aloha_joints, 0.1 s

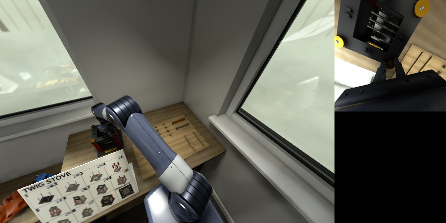R joints -26 60 53 0 67 163, 600 263 160, 0 0 -100, 67 -74 0, 24. Torso joints 583. Base. Camera 17 119 813, 66 -31 -69, -43 -90 0
[-0.452, 1.054, 0.919, 0.003, 1.169, 2.853, 0.22, 0.583, 0.000, 0.000, 0.000]

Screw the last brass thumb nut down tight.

[-0.452, 1.053, 0.922, 0.003, 1.169, 2.871, 0.00, 0.583, 0.000, 0.000, 0.000]
